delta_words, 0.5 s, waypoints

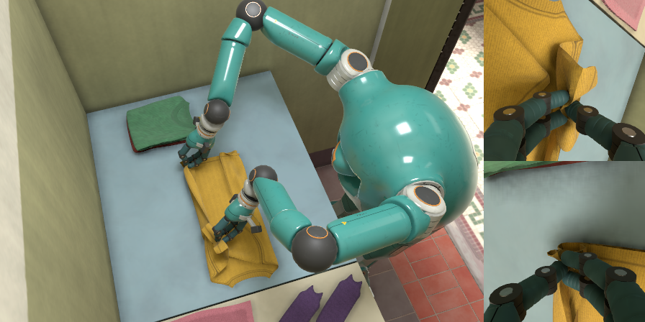R -189 1298 847, -43 89 -13, 85 45 28, 0, tips 0 -5 146, 12 5 147, -12 5 147. L -77 1265 573, -49 81 -31, -69 -58 -43, 0, tips 0 9 145, 12 -3 146, -12 -3 146. Base. Camera 1340, -1 84 55, 100 2 0

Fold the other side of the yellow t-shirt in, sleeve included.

R right 5 down 2 away 2 tipnear 1 tipleft 4t500527483i500478488m500480489 L right 19 down 13 away 6 tipnear 4 ccw 9 tipleft 5 open 1t500473484i500520489m500521488 B500500500
